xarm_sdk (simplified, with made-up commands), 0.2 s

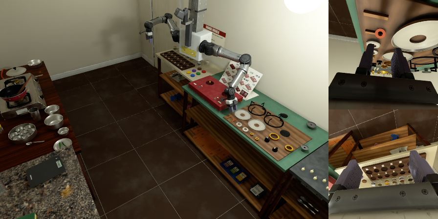R 199 -529 1138, 0 0 -100, -29 -96 0, 94. L 263 740 879, 7 46 -89, -99 16 1, 36. Base. Camera 1768 1506 2165, -51 -58 -63, -75 67 -1
right.set_servo_cartesian([199.4, -529.4, 1138.0, -179.9, -0.1, -16.9])
right.set_gripper_position(850)
left.set_servo_cartesian([262.9, 740.3, 879.0, 179.5, 27.5, -99.6])
left.set_gripper_position(329)
base.move(0.0, 0.0, 0.0)

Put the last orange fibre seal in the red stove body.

right.set_servo_cartesian([199.2, -529.6, 1137.9, -179.9, -0.1, -16.9])
left.set_servo_cartesian([273.3, 752.1, 858.8, 179.6, 29.9, -98.8])
base.move(0.0, 0.1, 0.0)
